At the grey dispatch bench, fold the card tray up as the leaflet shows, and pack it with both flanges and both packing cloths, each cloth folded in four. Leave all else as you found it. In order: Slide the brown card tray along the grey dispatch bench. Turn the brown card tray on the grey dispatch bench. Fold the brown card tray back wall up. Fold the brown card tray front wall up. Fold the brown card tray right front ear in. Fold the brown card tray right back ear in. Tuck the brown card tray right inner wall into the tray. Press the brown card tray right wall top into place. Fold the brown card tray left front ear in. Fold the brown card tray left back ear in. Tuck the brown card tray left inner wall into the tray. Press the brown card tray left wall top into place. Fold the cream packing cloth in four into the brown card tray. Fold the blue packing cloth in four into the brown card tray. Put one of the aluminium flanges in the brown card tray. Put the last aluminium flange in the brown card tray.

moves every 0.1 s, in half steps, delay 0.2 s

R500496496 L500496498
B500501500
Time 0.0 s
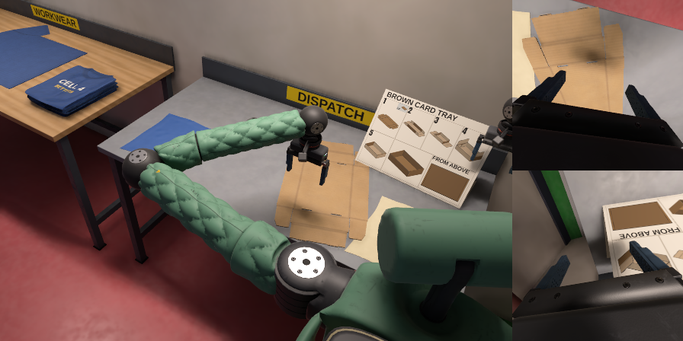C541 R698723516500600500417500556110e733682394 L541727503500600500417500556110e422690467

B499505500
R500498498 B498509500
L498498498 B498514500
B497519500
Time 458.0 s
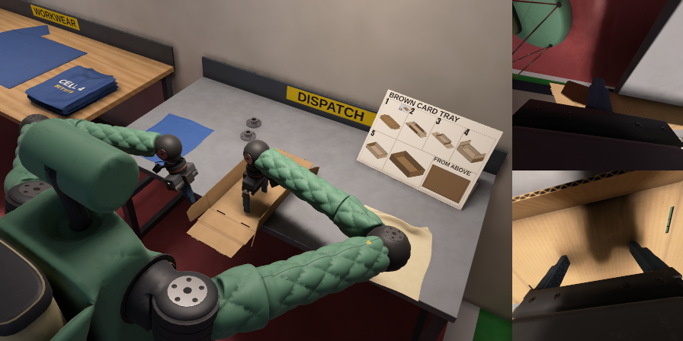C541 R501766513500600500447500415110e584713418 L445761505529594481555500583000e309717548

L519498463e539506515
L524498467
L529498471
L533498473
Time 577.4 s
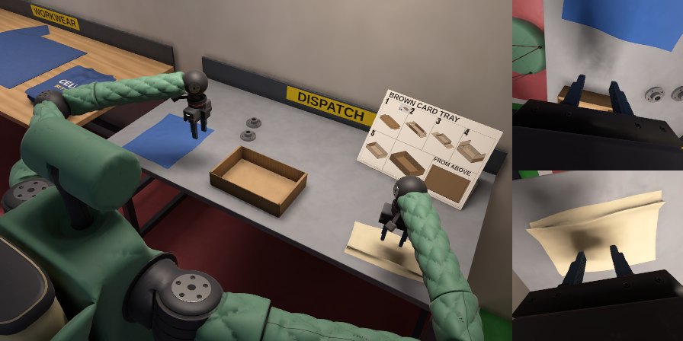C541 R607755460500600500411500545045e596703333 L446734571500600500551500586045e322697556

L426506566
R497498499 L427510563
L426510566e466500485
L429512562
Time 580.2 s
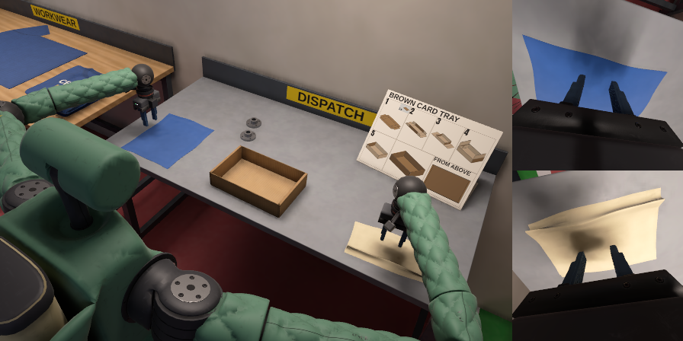C541 R607756460500600500411500546045e596704333 L390753617500600500552500586045e289699540

R498528497
R496528498
R496522498500498500500
R498514497
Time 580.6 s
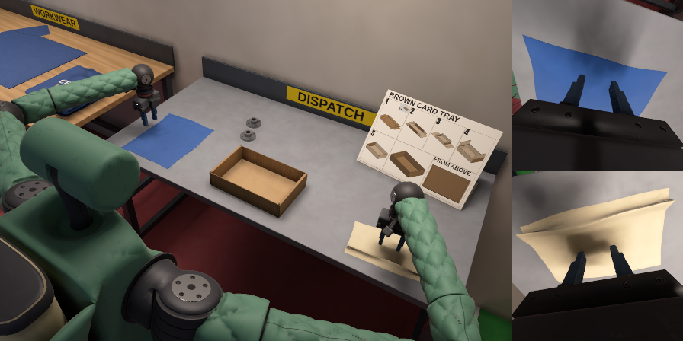C541 R607761459500600501411500545045e596705333 L390753617500600500552500586045e289699540

hold
hold
hold
R499500498
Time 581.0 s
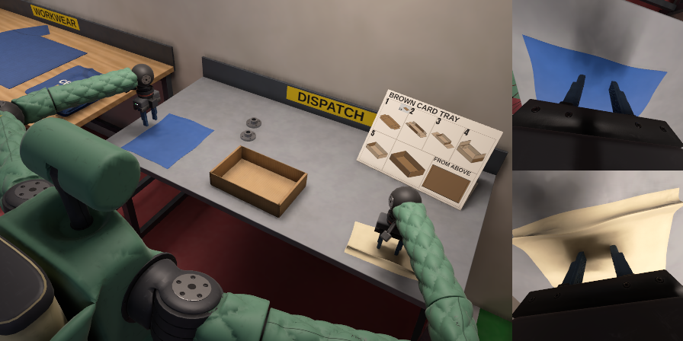C541 R606765459500600500410500545045e596706332 L390753617500600500552501586045e289699540

R499504498
R499506498
R499506498
R499506498500500500497
hold
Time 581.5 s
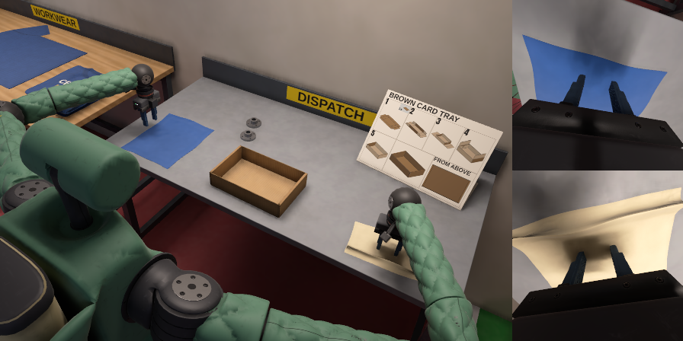C541 R606766459500600500410500545045e596706332 L390753617500600500552501586045e289699540

hold
R501508497
R501508497500500500496
R501506497
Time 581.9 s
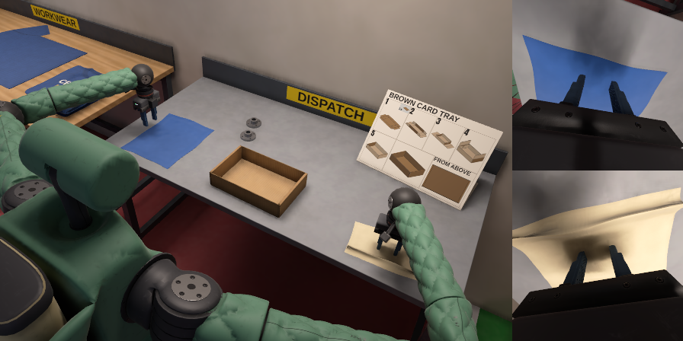C541 R606766459500600500411500545042e596706333 L390753617500600500552500586045e289699540

hold
R499506498
R499506498500500500494
hold
hold
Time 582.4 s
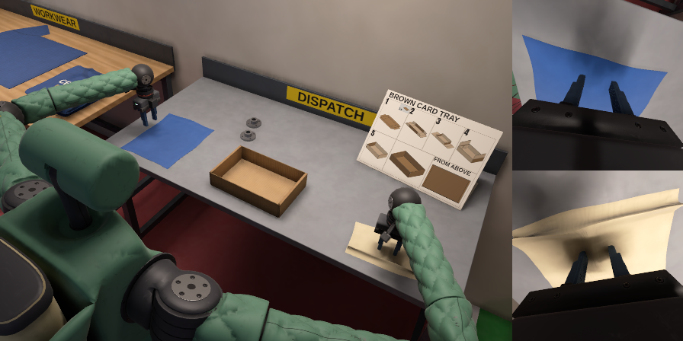C541 R606766459500600500411500545039e596707333 L390753617500600500552501586045e289699540

hold
R501506497500500500494
hold
hold
hold
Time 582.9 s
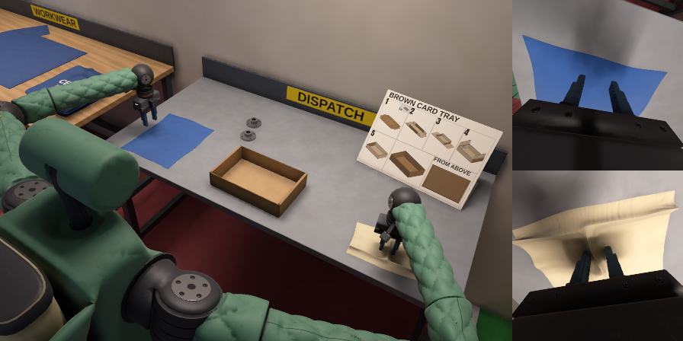C541 R606766459500600500411500545028e596707333 L390753617500600500552500586045e289699540

R499506498500500500494
hold
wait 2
R501506497500500500494
hold
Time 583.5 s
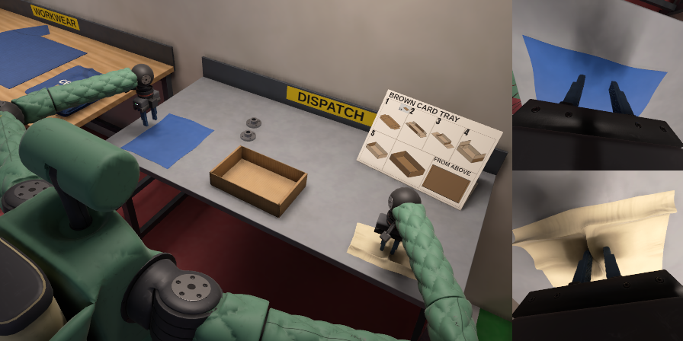C541 R606766459500600500411500545022e596707333 L390753617500600500552500586045e289699540

hold
hold
R501506497500500500494
hold
hold
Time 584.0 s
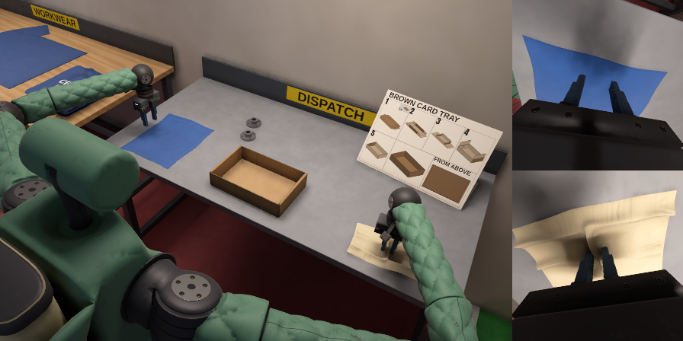C541 R606766459500600500411500545017e596707333 L390753617500600500552500586045e289699540

hold
R498508497500500500496
hold
R498506497
hold
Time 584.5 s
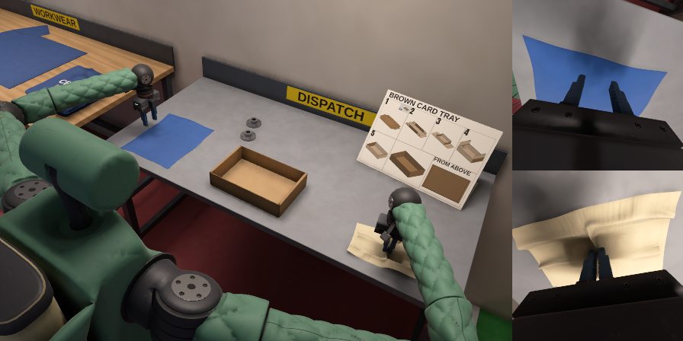C541 R606766459500600500411500545006e596707333 L390753617500600500552500586045e289699540

hold
hold
hold
hold
hold
hold
hold
hold
R499508498
hold
R498506497
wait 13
R499508498
hold
R498506497
hold
hold
hold
hold
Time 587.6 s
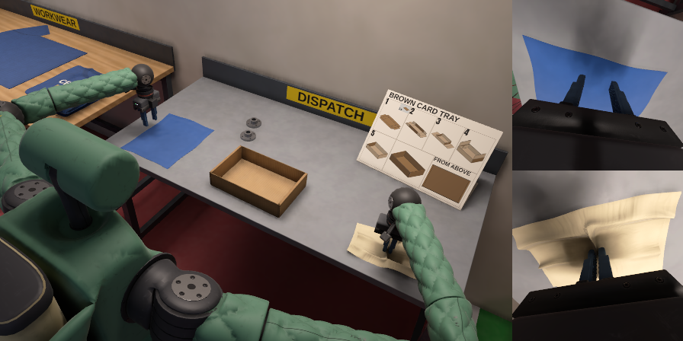C541 R606766459500600500411500545006e596707333 L390753617500600500552500586045e289699540

hold
hold
hold
hold
hold
hold
hold
hold
hold
R499508498
hold
R498506497
hold
hold
hold
hold
hold
hold
hold
hold
hold
R499508498
hold
hold
hold
hold
R498506497
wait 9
R501498497
hold
R499498498500500500495
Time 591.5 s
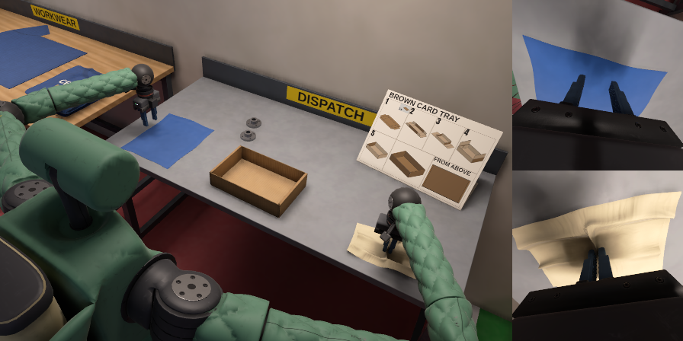C541 R606766459500600501411500545006e596707333 L390753617500600500552500586045e289699540

hold
hold
hold
R499500498500500500510
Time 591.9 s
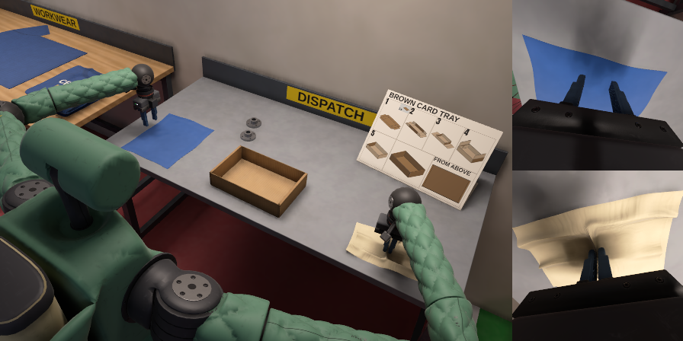C541 R606766459500600500411500545002e596707333 L390753617500600500552501586045e289699540

hold
hold
hold
hold
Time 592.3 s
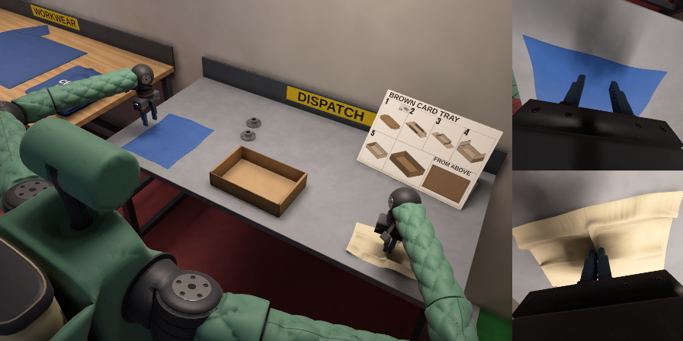C541 R606766459500600500411500545012e596707333 L390753617500600500552500586045e289699540

hold
R499498498502500499494
R499498498502500499494
R501498497500500500495
R501498497500500500495
hold
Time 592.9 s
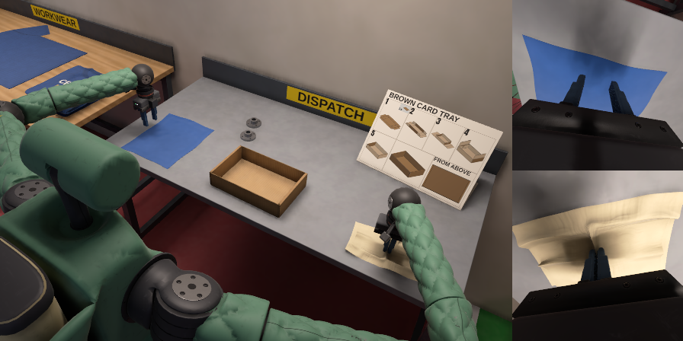C541 R606766459501600501411500545003e596707332 L390753617500600500552501586045e289699540

hold
hold
hold
hold
hold
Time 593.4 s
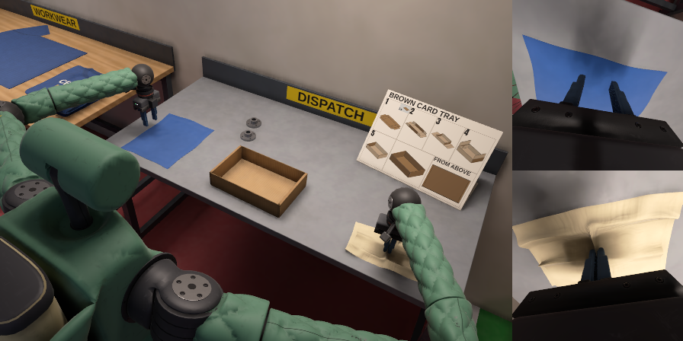C541 R606766459501600501411500545002e596707332 L390753617500600500552501586045e289699540

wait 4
R500504500498500501500
R500508500
R499510498498500501500
R499510498498500501514 L502498499
hold
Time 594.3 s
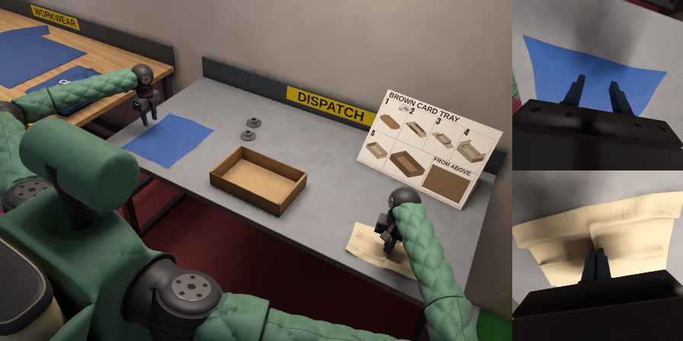C541 R606766459500600500411500545002e596707333 L390753617500600500552500586045e289699540

hold
hold
R499510498500500500515
hold
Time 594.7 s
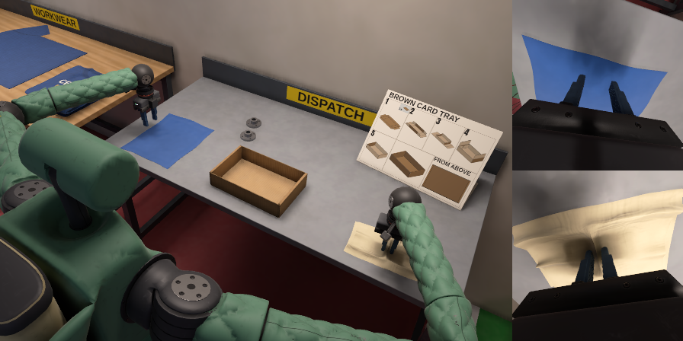C541 R607766459500600499411500545015e596707333 L390753617500600500552501586045e290699540

R498510497500500500515
hold
hold
hold
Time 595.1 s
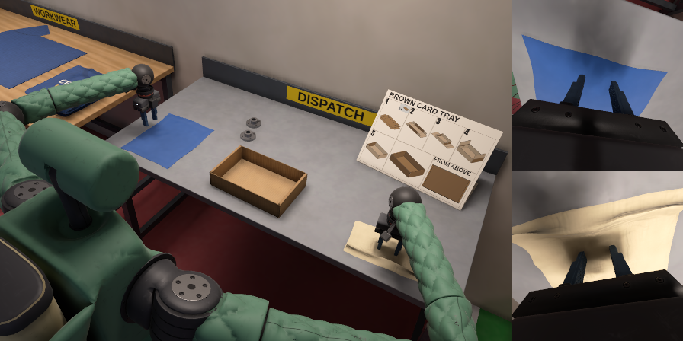C541 R607766459500600500411500545043e596707333 L390753617500600500552501586045e290699540

R496504498
R498496497
R504482495
R512468492
R528458484
R544460475
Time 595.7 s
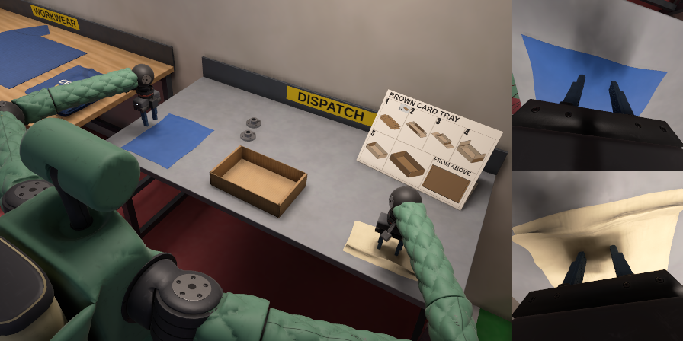C541 R607765459500600499411500545044e596707333 L390753617500600499552501586045e289699540

R552472470
R555484470
R556490472
R556492472
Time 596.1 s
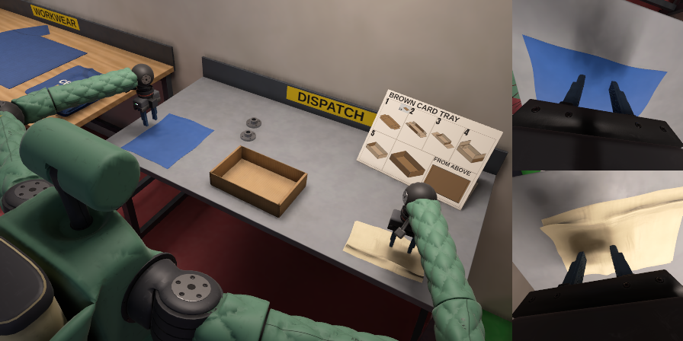C541 R615758455500600499411500545044e596704330 L390753617500600500552500586045e289699540

R545494474500500500500
R531496482
R515498490
R504498495
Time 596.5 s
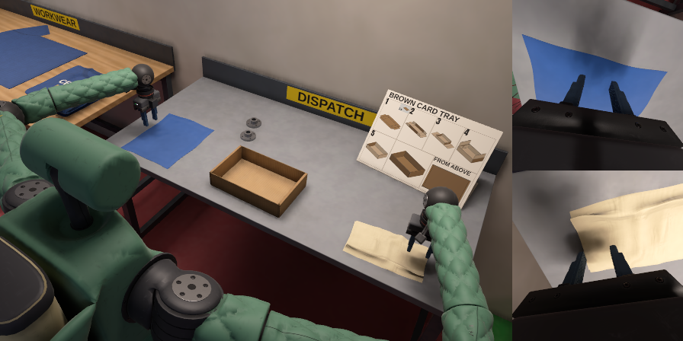C541 R627757449499600499411500545044e595703327 L390753617500600500552501586045e289699540

hold
hold
R499504498e503498512
R501510497
